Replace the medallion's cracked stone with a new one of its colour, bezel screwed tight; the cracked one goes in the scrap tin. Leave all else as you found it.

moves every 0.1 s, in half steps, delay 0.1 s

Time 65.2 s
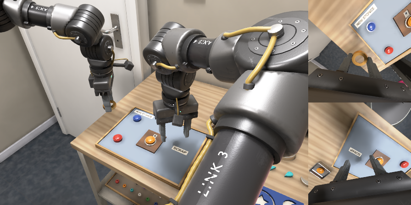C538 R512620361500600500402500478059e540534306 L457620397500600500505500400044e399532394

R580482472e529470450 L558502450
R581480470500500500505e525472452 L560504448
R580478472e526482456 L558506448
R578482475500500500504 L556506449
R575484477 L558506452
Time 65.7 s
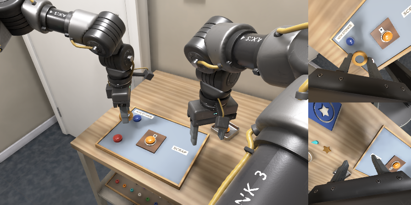C538 R531616353500600500402500478069e546529295 L471621385499600500505500400044e412533388

R571484476498500498504 L553508453
R563486479 L549508454
R554486483 L542508461
R546488484 L534506468
R535492488500500500503 L527506476
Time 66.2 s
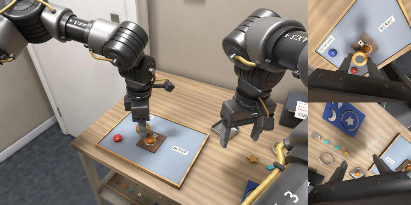C538 R549612348500600500403500478077e551528287 L485623372499600500505500400044e426536380

R522494492 L517506485
R511496496 L509508494
L503510496
R500500500 L500512500
Re496494499 L500514502
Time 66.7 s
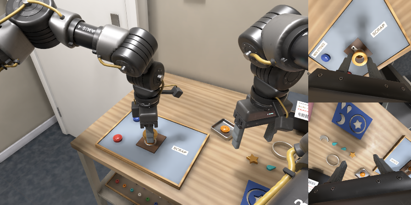C538 R555610346500600500403500478080e553527285 L489625368500600500505500400044e430538377

L500512500
L498510498
hold
L500502500
hold
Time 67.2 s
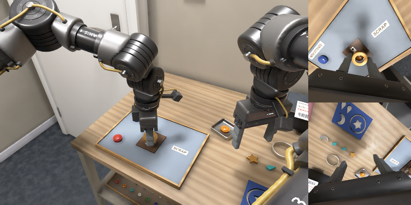C538 R555610346500600500403500478080e552527285 L489628368500600500505500400044e431540378

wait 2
L500502502
L500504502
L500504502
L498504502
L498504502
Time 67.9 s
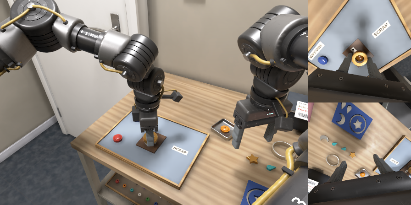C538 R555610346500600500403500478080e552527285 L489629369500600500505500400044e431540378

L500504500
L502506500
L500508500
hold
L498502500
